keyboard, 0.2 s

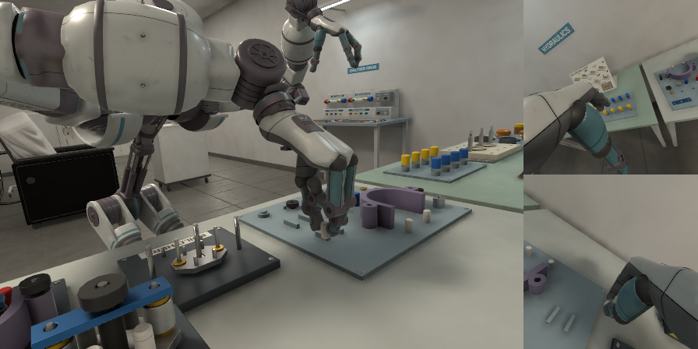R 80 178 431, 1 100 -1, 59 -1 -81, 0, tips 22 43 153, 24 71 154, 9 54 85. L 249 -105 1103, 0 100 0, -83 0 55, 119, tips 22 14 152, 30 -130 154, 6 -130 154. Camera 241, -2 23 97, 100 7 0

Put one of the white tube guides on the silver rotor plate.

R> a50 r13 s6 e1 middle 0 0 -2
